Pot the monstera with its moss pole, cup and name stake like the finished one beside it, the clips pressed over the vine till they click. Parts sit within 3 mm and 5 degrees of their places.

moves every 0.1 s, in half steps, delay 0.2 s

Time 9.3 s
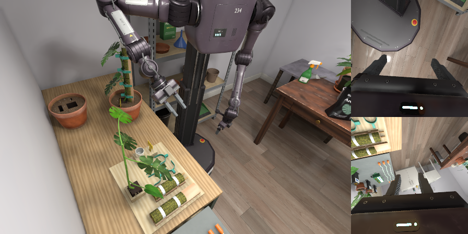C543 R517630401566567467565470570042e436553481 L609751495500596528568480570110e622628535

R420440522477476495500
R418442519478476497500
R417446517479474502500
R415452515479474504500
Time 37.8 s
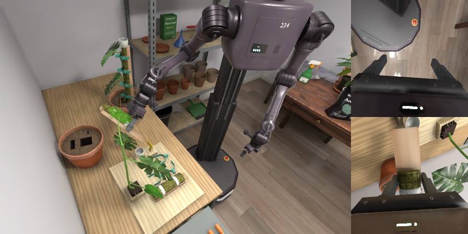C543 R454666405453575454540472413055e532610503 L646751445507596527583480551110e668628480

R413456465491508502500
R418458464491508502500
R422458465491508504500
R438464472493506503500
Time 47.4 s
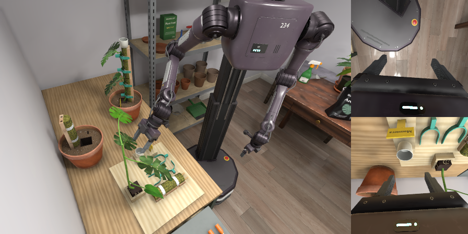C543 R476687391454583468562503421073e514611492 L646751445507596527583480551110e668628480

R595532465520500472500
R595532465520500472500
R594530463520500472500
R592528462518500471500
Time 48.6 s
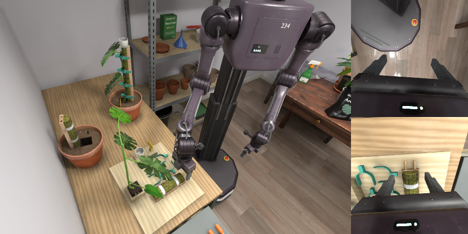C543 R527703371503600504562501421073e546630454 L647751445507596527583480551110e668628480

hold
hold
R498500502
hold
R498500502
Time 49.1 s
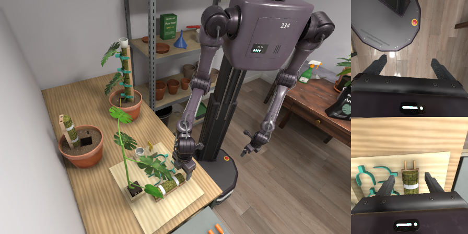C543 R527703371504600503562500421073e546630454 L647751445507596527583480551110e668628480

hold
hold
hold
R491504492506502493492
R483512484509502488500
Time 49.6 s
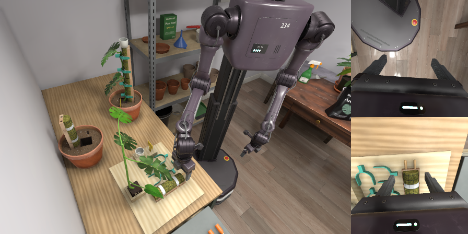C543 R526704371504600503562500421073e545630454 L646751445507596527583480551110e668628480

R487522483509500488500
R492528490508500490500
R498532498
R503532505
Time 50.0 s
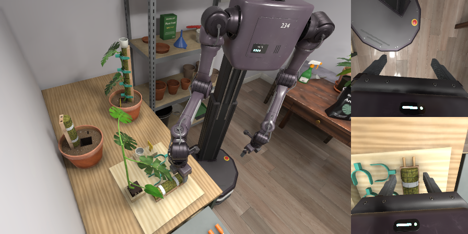C543 R524708367512599510561500421065e545630443 L646751445507596527583480551110e668628480

R505532507
R505530505
R503516503
hold
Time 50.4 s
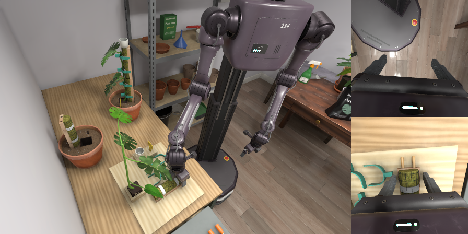C543 R524715368513599511561500421065e542629441 L646751445507596527583480551110e668628480

R500498502
hold
hold
hold
hold
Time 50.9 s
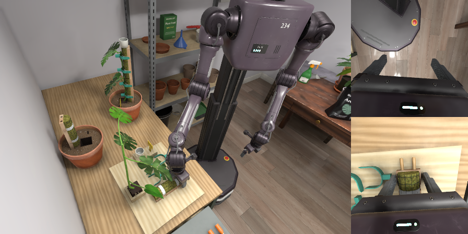C543 R524717368513599511561500421065e542629441 L646751445507596527583480551110e668628480

R504498501
hold
R502498502
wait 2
R500498502500500500460
R500498502500500500460
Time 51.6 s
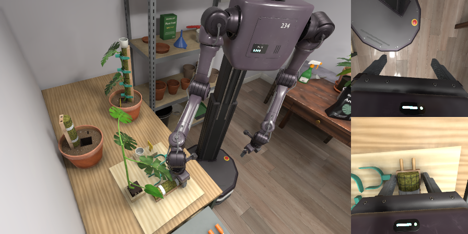C543 R524716368513599511561500421065e542629441 L646751445507596527583480551110e668628480

R500498500500500500460
hold
R502498502500500500490
R502498502500500500490
R502498502500500500490
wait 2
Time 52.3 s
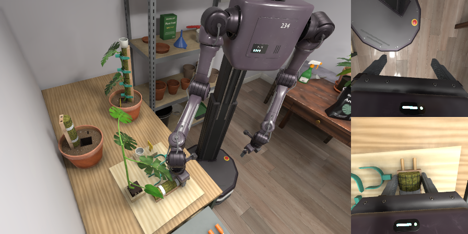C543 R524716368513599511561500421055e542629441 L646751445507596527583480551110e668628480

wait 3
R500474502
R498450508500502502500
R489446530498508510500
R478450555497514516500
R470456575495518522500
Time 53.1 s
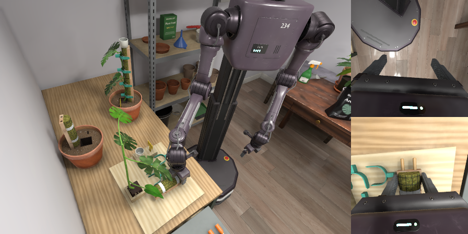C543 R523708370511599510559502419055e545630447 L646751445507596527583480551110e668628480

R461462588495520525500
R456466591492522527500
R451464588490522527500
R445462584490522527500
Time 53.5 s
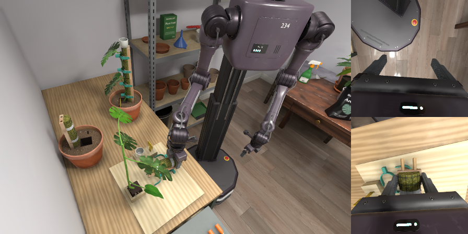C543 R514700389493600505544507411055e544628470 L646751445507596527583480551110e668628480

R440460577488520526500e450452598
R432458569486518526500e446444591
R425454562484516525500
R416450547485514523500
